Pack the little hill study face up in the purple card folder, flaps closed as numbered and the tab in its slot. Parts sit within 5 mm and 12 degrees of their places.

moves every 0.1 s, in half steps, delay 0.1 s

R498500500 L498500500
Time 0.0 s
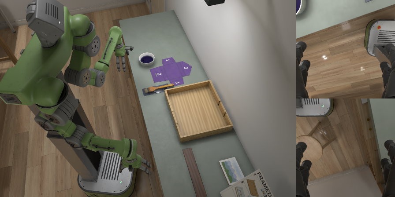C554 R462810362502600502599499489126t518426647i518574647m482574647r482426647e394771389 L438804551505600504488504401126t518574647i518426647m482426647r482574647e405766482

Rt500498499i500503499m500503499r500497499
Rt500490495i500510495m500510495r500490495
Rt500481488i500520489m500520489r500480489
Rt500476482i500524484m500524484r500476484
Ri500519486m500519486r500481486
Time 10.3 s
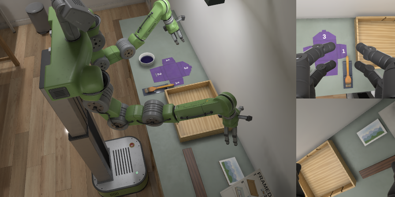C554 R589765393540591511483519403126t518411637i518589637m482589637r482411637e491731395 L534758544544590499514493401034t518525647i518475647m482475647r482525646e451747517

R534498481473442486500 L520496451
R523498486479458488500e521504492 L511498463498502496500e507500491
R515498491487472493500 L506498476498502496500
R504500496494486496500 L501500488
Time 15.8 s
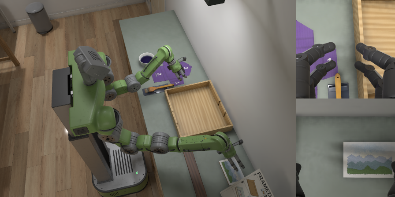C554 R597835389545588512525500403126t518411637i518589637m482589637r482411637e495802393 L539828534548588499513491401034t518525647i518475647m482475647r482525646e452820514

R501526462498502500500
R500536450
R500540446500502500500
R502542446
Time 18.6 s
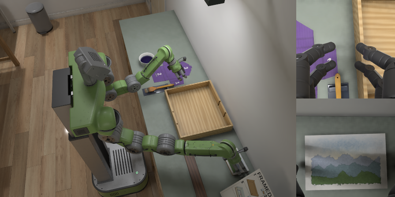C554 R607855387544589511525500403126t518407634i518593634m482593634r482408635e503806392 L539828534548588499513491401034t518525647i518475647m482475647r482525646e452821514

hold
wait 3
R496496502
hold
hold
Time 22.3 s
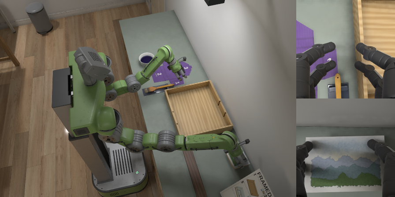C554 R606836394544589511526499403093t518437649i518546652m482579643r482420643e503799395 L539828534548588499513491401034t518525647i518475647m482475647r482525646e452821514

R475444554
R468454568500502500500
R461466579
R457482587
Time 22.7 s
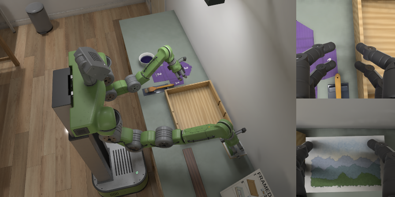C554 R599828408545589511525499403093t518437649i518546652m482579643r482420643e499799401 L539828534548588499513491401034t518525647i518475647m482475647r482525646e452821514

R452492590500502502500
R450498592
R452498592
R452500592
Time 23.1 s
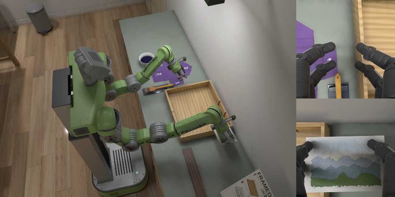C554 R590827425544589510524499403093t518437649i518546652m482579643r482420643e492803410 L539828534548588499513491401034t518525647i518475647m482475647r482525646e452821514

R452498592502502500500
R452498594
R450498592500502500500
R450500592
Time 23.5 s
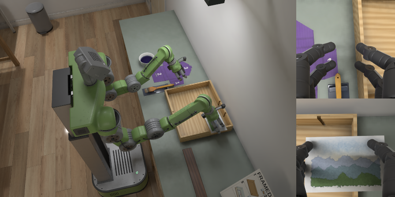C554 R580827445545589510522499403093t518437649i518546652m482579643r482420643e486807419 L539828534548588499513491401034t518525647i518475647m482475647r482525646e452821514

R452498592500502502500
R452498592
R452500590
R452500590502502500500e481496539
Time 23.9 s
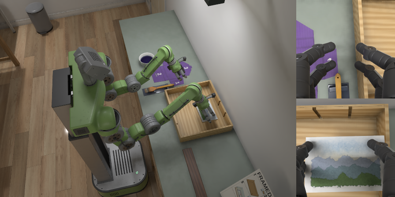C554 R569827464544589509521499402093t518437649i518546652m482579643r482420643e481808428 L539828535548588499513491401034t518525647i518475647m482475647r482525646e452821514

R453498588e483494541
R453498588e485494541
R455498583500500500500e489494541
R464498567500502500500e491492535
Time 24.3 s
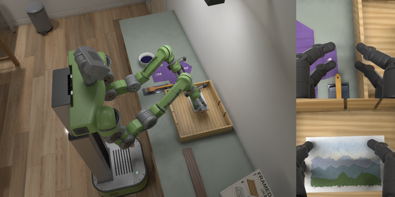C554 R559827483545589508520499402093t518437649i518546652m482579643r482420643e476806436 L539828535548588499513491401034t518525647i518475647m482475647r482525646e452821514

R472498550e494494526
R484498527e499496514
Re502500504
hold
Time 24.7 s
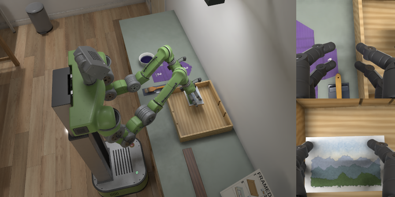C554 R556827490545589508519499402093t518437649i518546652m482579643r482420643e475806440 L539828535548588498513491401034t518525647i518475647m482475647r482525646e452821514

R498498496
hold
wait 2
R498498496
hold
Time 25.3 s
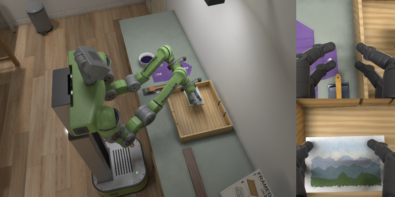C554 R556827490545589508519500402093t518437649i518546652m482579643r482420643e475806440 L539828535548588498513491401034t518525647i518475647m482475647r482525646e452821514

hold
hold
B500502500
B499509501
B498520502
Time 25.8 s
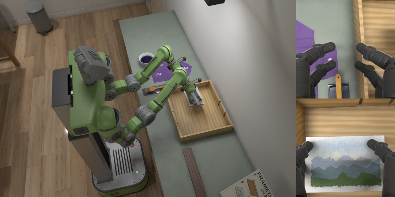C554 R555827491544589509520500402093t518437649i518546652m482579643r482420643e475806441 L538828536547588499513492401034t518525647i518475647m482475647r482525646e451821516

B497531502
B497540503
B496548504
B495555504
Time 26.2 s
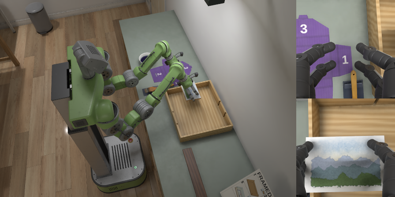C554 R551827507544589509520500402093t518437649i518546652m482579643r482420643e470806457 L533828552548588499514491401034t518525647i518475647m482475647r482525646e446821531

B494559504
B494562505
B494563506
B494564505
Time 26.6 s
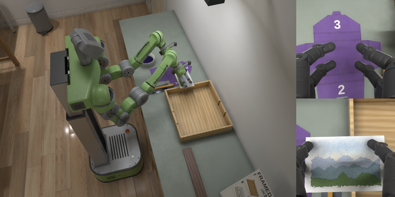C554 R542827534544589510522500402093t518437649i518546652m482579643r482420643e462806482 L524828579548588500515491402034t518525647i518475647m482475647r482525646e437821557

B494562505
B495558505
B495552504
B496545503
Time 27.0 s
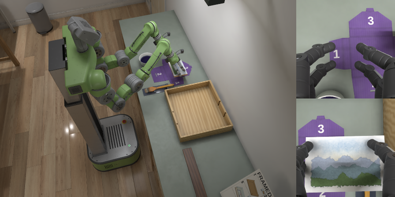C554 R533827560544589510523499403093t518437649i518546652m482579643r482420643e455806507 L515829605548588500517491402034t518525647i518475647m482475647r482525646e429821581

B497536503
B498526502
B498516501
hold
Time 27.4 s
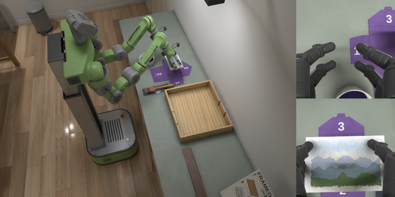C554 R529827573544589510524499403093t518437649i518546652m482579643r482420643e451806518 L510829617548588500517491402034t518525647i518475647m482475647r482525646e424821592

hold
hold
hold
hold
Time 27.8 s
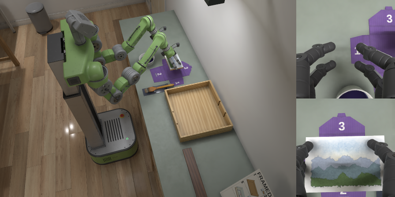C554 R529827572544589511524500403093t518437649i518546652m482579643r482420643e451806519 L511828616548588501517491402034t518525647i518475647m482475647r482525646e424821592

hold
hold
hold
hold
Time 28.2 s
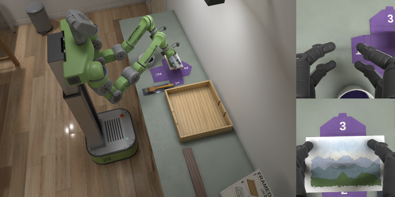C554 R529827572544589510524500403093t518437649i518546652m482579643r482420643e451806519 L510828617548588501517491402034t518525647i518475647m482475647r482525646e424821593

hold
hold
R496522502 L503506492
R494548503 L507514485500502500500
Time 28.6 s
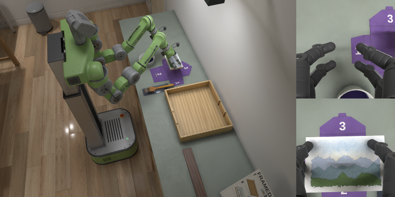C554 R529829573544589510524500403093t518437649i518546652m482579643r482420643e450807519 L511829616548588501517491402034t518525647i518475647m482475647r482525646e424821592

R494568503 L508520481500504500500
R494574503500502500500 L508516481
R494570503 L505510486502502500500
R494558503 L500502494
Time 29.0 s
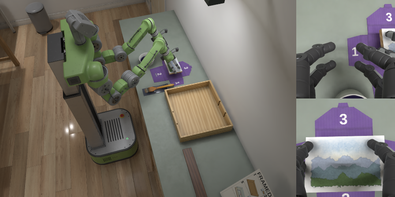C554 R528844574544589510523499403093t518437649i518546652m482579643r482420643e448815518 L513833613547588500515492402034t518525647i518475647m482475647r482525646e425823591

R496532502
hold
R498498498
hold
hold
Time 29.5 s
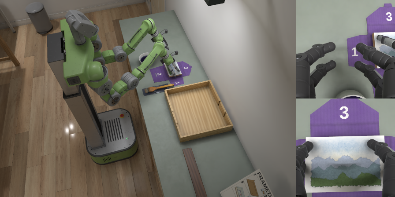C554 R528848574544589510523499403093t518437649i518546652m482579643r482420643e447818517 L513833613547588500515492402034t518525647i518475647m482475647r482525646e424823591

hold
hold
L500498496
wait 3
R498512498
R498526498
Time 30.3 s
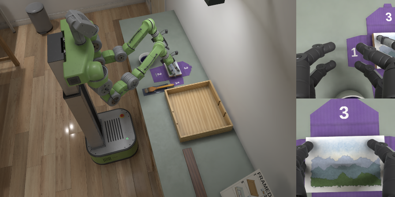C554 R528848574544589510523500403093t518437649i518546652m482579643r482420643e447818517 L513833613547588500515492402034t518525647i518475647m482475647r482525646e425823591

R498528498
R498516500m500478507
R498508498t500493498i500511499m500486505r500515506
R498508498t500482493i500530492m500500499r500501499
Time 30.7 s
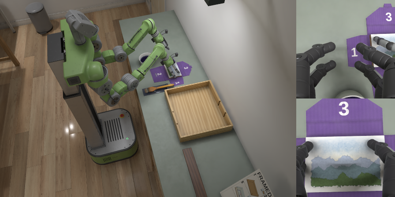C554 R528853574545589510523499403093t518437649i518546652m482579643r482420643e447820517 L513833613547588500515492402034t518525647i518475647m482475647r482525646e425823591

Rt500477490i500542486m500509494r500491494
Rt500481490i500538484m500510493r500489493
Rt500489493i500521489m500510493r500490493 L498498498
Rt500494496i500508495m500504497r500496497
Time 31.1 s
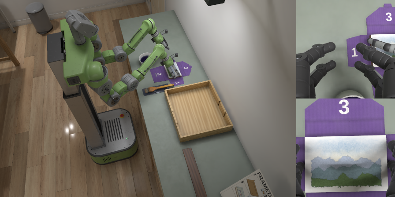C554 R528854574544589510523499403126t518413638i518586639m482588638r482412638e447821517 L513833613547588500515492402034t518525647i518475647m482475647r482525646e425823591

Rt500498499
hold
R498494498
R498486498t500501500
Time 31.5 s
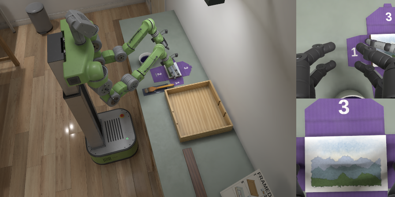C554 R528854574544589510523499403126t518409636i518590636m482591636r482409636e447821517 L513833613547588500515492402034t518525647i518475647m482475647r482525646e425823591

R498480498
R498480498
R498480496t500507505i500494504m500495504r500505504
R501476490t500511508i500489508m500490508r500511508
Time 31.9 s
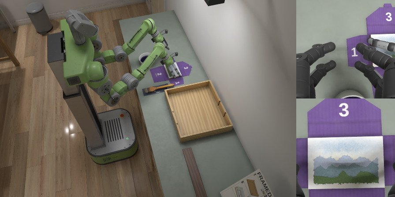C554 R528850574544589510523499403126t518411637i518590636m482590636r482410636e447819517 L513833613547588500515492402034t518525647i518475647m482475647r482525646e425823591

R501474486t500511508i500488508m500489508r500512508
R501476484t500511506i500488507m500487508r500513508
R503476482t500509504i500487505m500485505r500513505
R503474482t500508502i500488503m500486503r500512503
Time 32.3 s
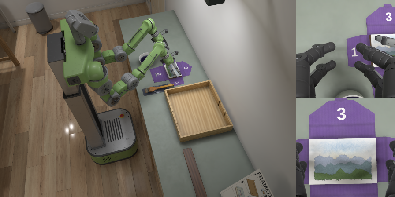C554 R529845571544589510523500403126t518426646i518575646m482575646r482425646e448817516 L513833613547588500515492402034t518525647i518475647m482475647r482525646e425823591

R501476482t500505500i500490501m500489501r500511501
R501478482t500504500i500489500m500489500r500511500
R504480480502500500500t500504500i500489500m500489500r500511500
R506480480t500507500i500489500m500489500r500511500
